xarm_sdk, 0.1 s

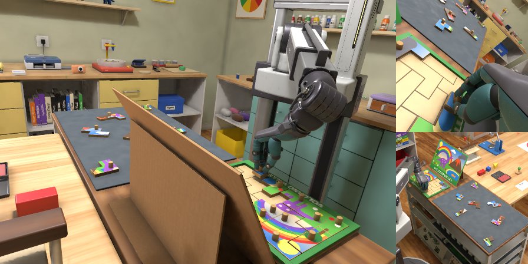R 563 154 43, 0 0 -100, -33 -94 0, 3, tips 15 40 122, 24 62 122, 6 53 122, -8 30 72, -17 31 64. Base. Camera 1194 398 360, -76 -56 -34, -62 78 9
arm.set_servo_cartesian([562.9, 153.8, 43.2, -179.8, 0.0, -19.2])
arm.set_gripper_position(26)
arm.move_thumb(15.2, 39.6, 122.3)
arm.move_index(23.9, 61.6, 122.4)
arm.move_middle(6.3, 53.3, 122.5)
arm.move_ring(-8.3, 29.7, 72.3)
arm.move_little(-17.1, 30.6, 64.3)
base.move(0.0, 0.0, 0.0)

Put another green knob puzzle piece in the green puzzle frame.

arm.set_servo_cartesian([562.8, 153.9, 36.1, -179.7, 0.0, -19.2])
arm.set_gripper_position(0)
arm.move_thumb(15.7, 42.5, 121.3)
arm.move_index(23.4, 58.9, 121.7)
arm.move_middle(6.3, 52.9, 122.3)
arm.move_ring(-8.5, 29.9, 71.5)
arm.move_little(-16.6, 30.9, 65.4)
base.move(0.2, -0.1, 0.0)
